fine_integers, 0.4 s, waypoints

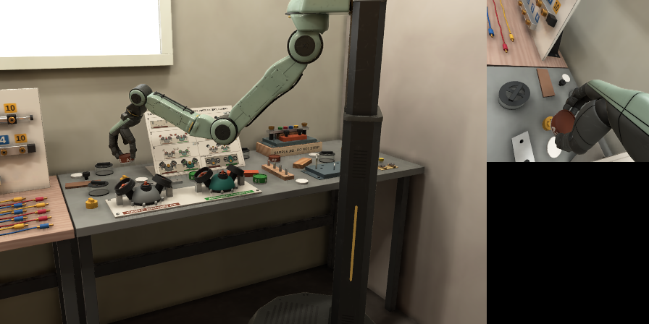R 775 0 116, -12 -7 -99, 96 -27 -9, 50, tips 20 21 148, 31 90 150, 8 91 149, -13 52 67. Base. Camera -72 1547 568, 22 -94 -27, -97 -23 0
77529,-45,11586,-24766,-18923,2067,5020,1971,2130,14827,3065,9038,14975,816,9082,14945,-1337,5154,6726,0,0,0

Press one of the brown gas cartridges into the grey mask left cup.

73925,11628,13153,-19977,-22194,5006,3550,2081,3656,14562,3045,8291,14864,806,8216,14749,-1335,5158,6718,12,0,4
